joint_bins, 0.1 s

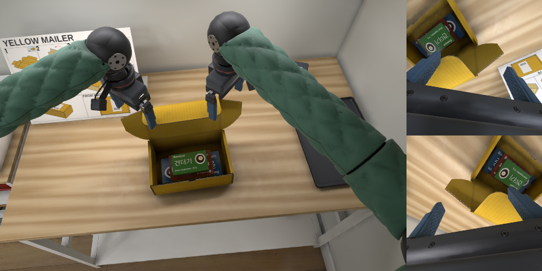R joints 32 54 -34 98 61 -98 -14, 748 -482 245, -1 1 -100, -65 76 1, 110. L joints 61 1 -74 76 59 -96 20, 768 -242 245, -1 0 -100, 76 65 -1, 110. Torso joints 931. Base. Camera 297 -343 832, 52 -8 -85, -22 -97 -4

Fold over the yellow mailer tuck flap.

127 126 127 125 126 131 127 255 127 127 127 125 127 131 126 254 128 128 128 128
